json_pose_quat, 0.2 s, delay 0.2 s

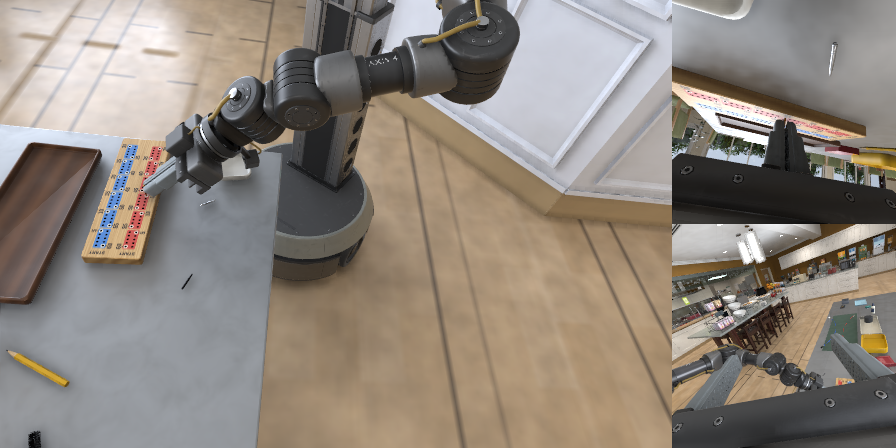R 473 -55 465, 48 87 -7, 87 -49 -7, 110. L 677 119 38, 54 -52 -66, 69 73 0, 2. Camera 961 545 573, -59 -23 -78, -53 83 15
{"right": {"position": [0.473, -0.055, 0.465], "rotation": [0.368, -0.643, -0.349, -0.574], "gripper": 0.110}, "left": {"position": [0.677, 0.119, 0.038], "rotation": [0.382, 0.338, 0.847, -0.153], "gripper": 0.002}}

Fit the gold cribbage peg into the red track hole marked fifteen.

{"right": {"position": [0.473, -0.056, 0.465]}, "left": {"position": [0.677, 0.119, 0.033], "gripper": 0.000}}
